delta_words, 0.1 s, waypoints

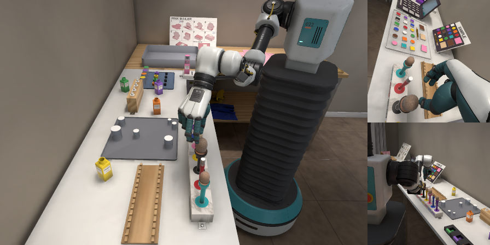R 55 408 525, 2 100 -4, -45 -2 -89, 33, tips 15 23 125, 24 71 126, 6 71 126, -10 40 66, -22 39 60. Base. Camera 620, 2 57 82, 100 -3 0

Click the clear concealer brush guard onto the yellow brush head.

R left 20 down 10 away 50 tipnear 1 ccw 3 tipright 1 close 1t500500500i500500500m500500500r500500500l501500499 B501500500
